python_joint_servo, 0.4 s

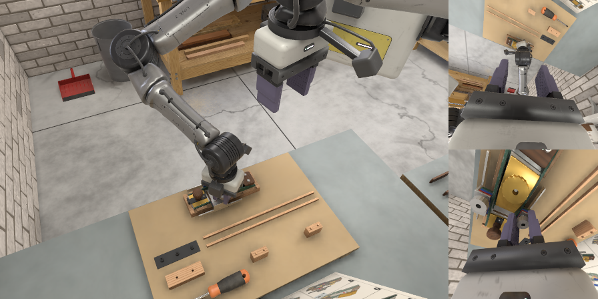R joints 65 35 -100 108 61 -74 -106, 415 -123 83, 0 0 -100, -9 100 0, 20. L joints 118 17 -95 101 117 -88 -29, 439 -1 502, 0 0 -100, 93 -36 0, 52. Torso joints 464. Base. Camera 807 115 808, -56 -33 -76, -52 86 0
right.servo_j([1.132, 0.604, -1.753, 1.891, 1.069, -1.299, -1.844])
right.gripper.move(0.020)
left.servo_j([2.057, 0.304, -1.664, 1.763, 2.034, -1.544, -0.509])
left.gripper.move(0.052)
torso.move(0.464)
base.move(0.000, 0.000, 0.000)

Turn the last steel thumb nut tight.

right.servo_j([1.010, 0.612, -1.597, 1.893, 1.015, -1.400, -0.932])
right.gripper.move(0.009)
left.servo_j([2.057, 0.305, -1.664, 1.763, 2.034, -1.545, -0.510])
